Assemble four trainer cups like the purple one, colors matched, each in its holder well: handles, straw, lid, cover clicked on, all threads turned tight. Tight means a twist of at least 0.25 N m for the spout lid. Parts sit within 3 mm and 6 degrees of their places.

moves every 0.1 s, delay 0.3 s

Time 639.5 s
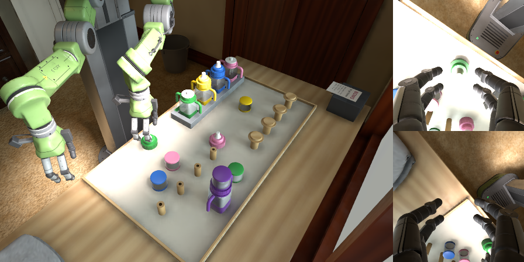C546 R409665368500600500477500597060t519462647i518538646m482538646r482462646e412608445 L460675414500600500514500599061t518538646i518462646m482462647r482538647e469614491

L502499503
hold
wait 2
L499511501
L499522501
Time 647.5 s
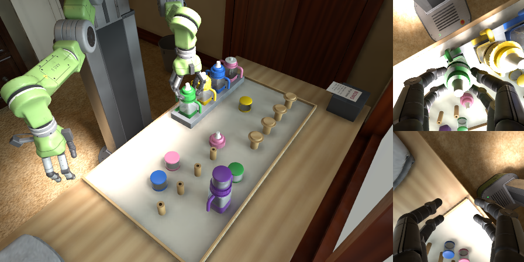C546 R409665369500600500477500597060t519462647i518538646m482538646r482462646e412607446 L494663449500600500598500521042t519529646i518471646m482472646r482528646e477613524

L500501501500551499500i502519495m502517495r502483495
L500501501500551500500i502519495m502517495r502483495
L501501502500551500500i502519495m502517495r502483495
L501501502500552499500i502519494m502517495r502483495
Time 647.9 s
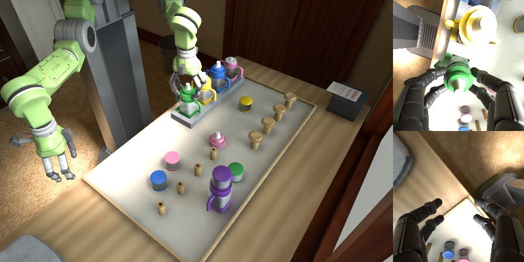C546 R409665369500600500477500597060t519462647i518538646m482538646r482462646e412607446 L494663449500600500589500455042t519529646i518471646m482472646r482528646e477610524

L500501502500552499500i502519494m502517495r502483495
L500501502500551500500i502519494m502517495r502483495e500497500
L501501501500551500500t499487497i502518495m502517495r502483495e500502500
L501501501500552500500i502518495m502517495r502483495
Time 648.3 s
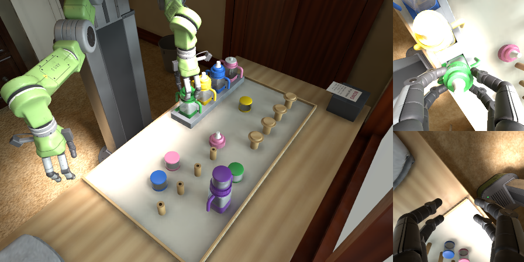C546 R409665369500600500477500597060t519462647i518538646m482538646r482462646e412607446 L494663449500600500531500405042t519529646i518471646m482472646r482528646e477607524

Re500499500 L501501502500552500500i502518495m502517495r502483495e500502500
L500501502500551500500i502518495m502517496r502483496
L500501502500551500500i502518495m502517496r502482496
L501501502500552500500i502518495m502517496r502482496
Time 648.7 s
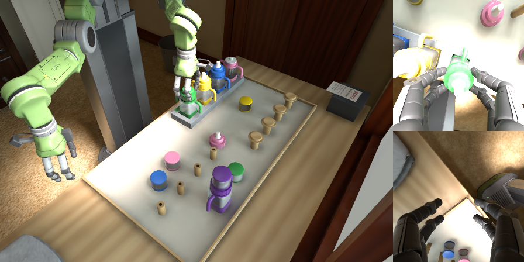C546 R409665369500600500477500597060t519462647i518538646m482538646r482462646e412607446 L494663449500600500446500416042t519529646i518471646m482472646r482528646e477607524

L501501501500552500500i502518495m502517495r502482495
L501501501500548500500i502518495m502517495r502482495
L500501501500529500500i502518495m502517495r502482495
L500501501500510500500i502518495m502517495r502482495
